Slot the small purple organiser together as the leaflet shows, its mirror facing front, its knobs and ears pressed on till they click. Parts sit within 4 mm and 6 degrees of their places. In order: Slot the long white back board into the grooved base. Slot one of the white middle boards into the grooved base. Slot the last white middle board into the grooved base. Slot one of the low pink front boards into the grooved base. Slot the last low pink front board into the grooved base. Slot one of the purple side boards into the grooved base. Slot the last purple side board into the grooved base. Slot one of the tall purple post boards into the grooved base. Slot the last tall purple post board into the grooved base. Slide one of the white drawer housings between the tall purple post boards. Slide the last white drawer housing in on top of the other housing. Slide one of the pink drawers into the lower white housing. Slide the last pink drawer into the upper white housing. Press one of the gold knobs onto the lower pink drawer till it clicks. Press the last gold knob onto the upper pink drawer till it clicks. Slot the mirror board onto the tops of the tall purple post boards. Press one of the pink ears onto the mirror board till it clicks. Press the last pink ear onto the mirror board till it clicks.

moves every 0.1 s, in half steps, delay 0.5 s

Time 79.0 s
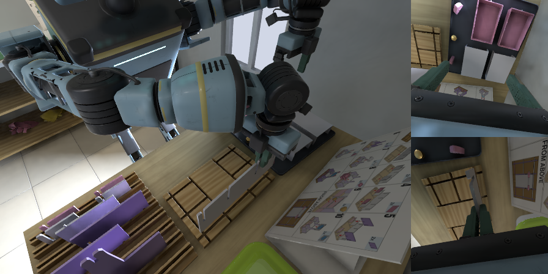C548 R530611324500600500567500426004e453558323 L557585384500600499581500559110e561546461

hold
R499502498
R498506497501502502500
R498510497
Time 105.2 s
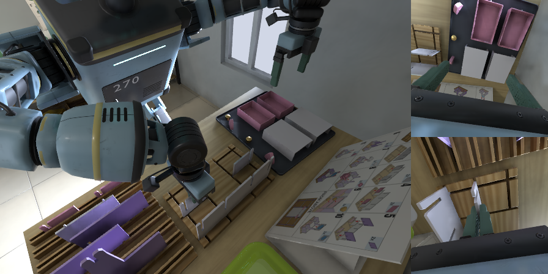C548 R487625310500600500434500575004e416545297 L557585385500600499581501559110e561546461

hold
hold
R500502500500500500510
R500502500500500500508
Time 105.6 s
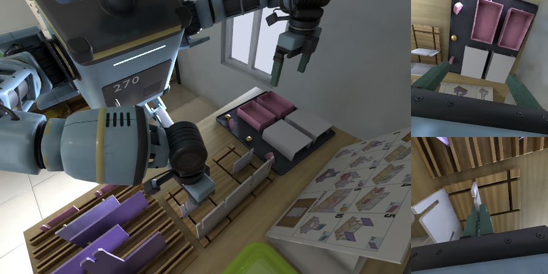C548 R487628310500600500434500575004e417547297 L557585385500600499581500559110e561546461

hold
hold
hold
hold
R500476500500500500510
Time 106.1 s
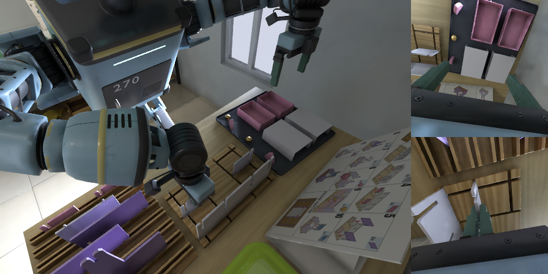C548 R487628310500600500434500575011e417547297 L557585385500600499581500559110e561546461

R497448500e491468504
R490424503
R472416509
R440440520
R409474529
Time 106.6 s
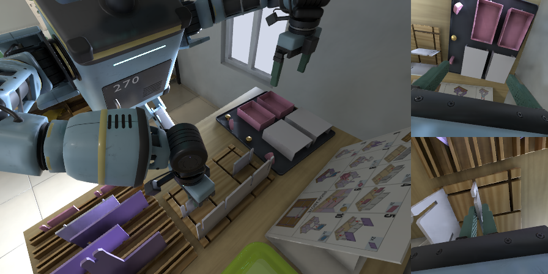C548 R487627310500600500434500575019e417546297 L557585384500600499581500559110e561546461

R390500534
R381512533e403492488
R377518526
R373518519e380536488
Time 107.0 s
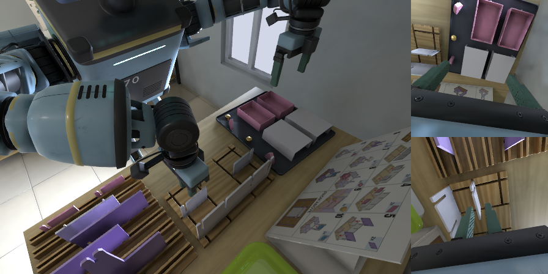C548 R481611312500600499434501575022e408537297 L557585385500600499581501559110e561546461

R371520503e367560493
R373522486e356574506
R377520471
R380520461
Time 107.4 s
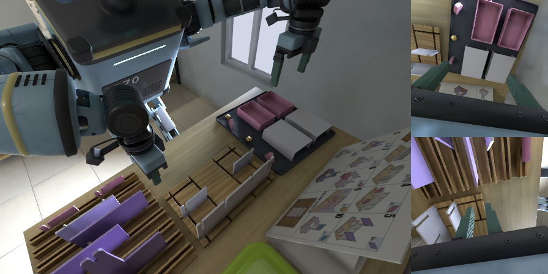C548 R456613319501600499434501575022e387535294 L557585385500600499581501559110e561546461

R383518449
R388518442
R396518443
R414518453
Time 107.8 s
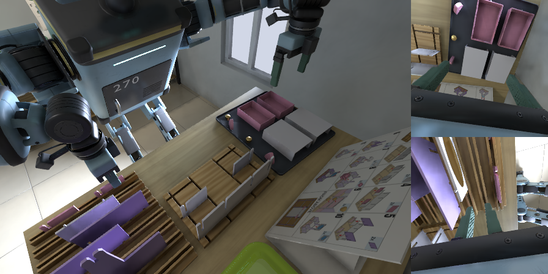C548 R429617317501600500434501575022e356550295 L557585384500600499581501559110e561546461

R445524467
R472530483
R490522493
hold
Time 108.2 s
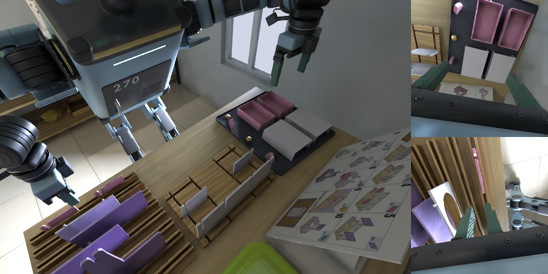C548 R406620306501600501434500575022e329565311 L557585384500600499581501559110e561546461

hold
hold
R501518502
R501538502
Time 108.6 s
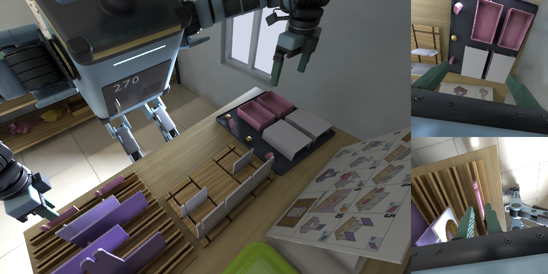C548 R398625302500600501434500575022e323569318 L557585385500600499581501559110e561546461

R502544499
R500538500
R500522500
hold
hold
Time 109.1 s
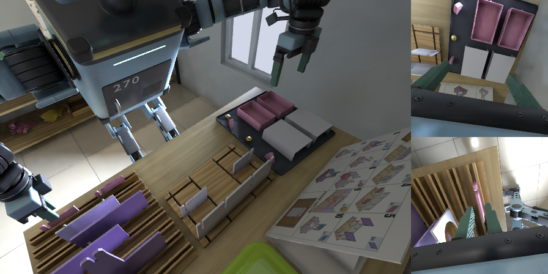C548 R398628302500600500434500575022e323569317 L557585385500600499581500559110e561546461

hold
R500500500500500500478
hold
hold
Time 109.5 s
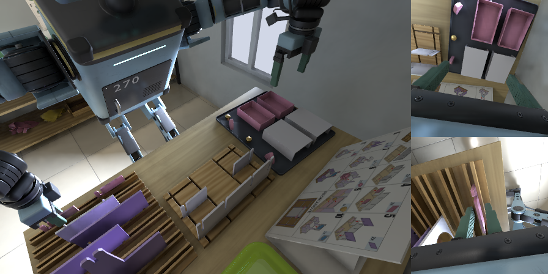C548 R398635302500600500434500575022e324569317 L557585384500600499581500559110e561546461

hold
hold
hold
hold
hold
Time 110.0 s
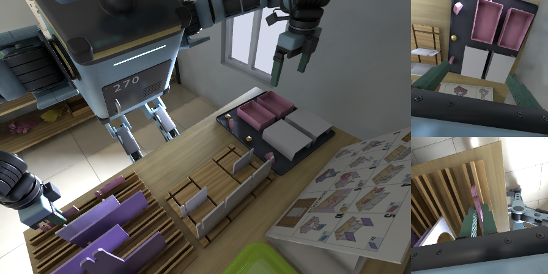C548 R398635302500600500434500575004e324569317 L557585385500600499581500559110e561546461

R500474500
R503448500
R510430507500492500500
R523428517501480502500
R546450530501460502500
R567482545500444500500
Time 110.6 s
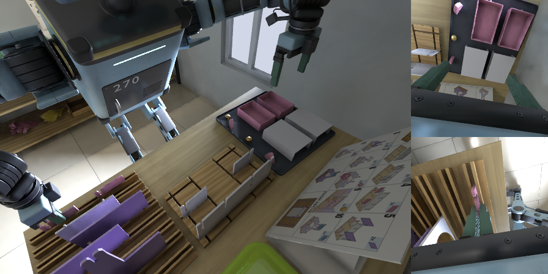C548 R398633302500600500434500575004e323569317 L557585384500600499581500559110e561546461

R578500553500434500500
R581502557500430500500e593450437
R582504555502430499500e601448441
R581504554502430499500e612456450
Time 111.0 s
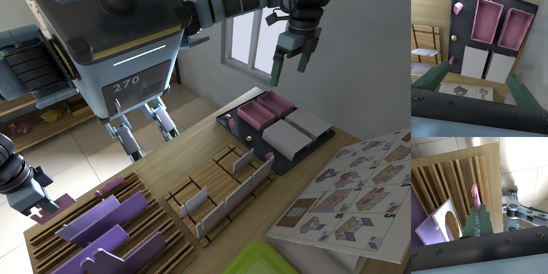C548 R403619305500600500423500564004e327566312 L557585385500600499581500559110e561546461

R582504555502430499500e617466456
R583502553502430499500e620468466
R585504549502430499500e620472476
R588504549502430499500
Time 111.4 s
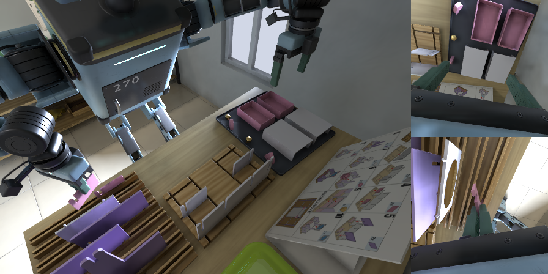C548 R421619317499600499402499518004e347556299 L557585384500600499581500559110e561546461

R588504546502430499500
R588502543500430497500
R589502541500430497500e607494512
R589504538500430497500e603494520
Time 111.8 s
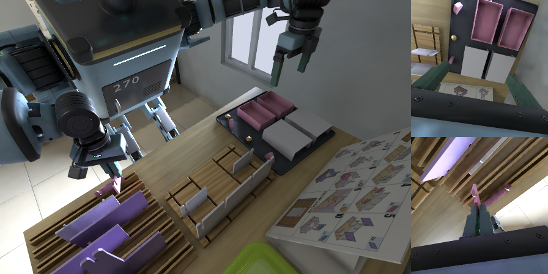C548 R438620328499600500406499466004e374548291 L557585384500600499581500559110e561546461

R591504536500430500500e601504524
R591504536500430500500e593508527
R591502534500430497500
R593502530500430497500
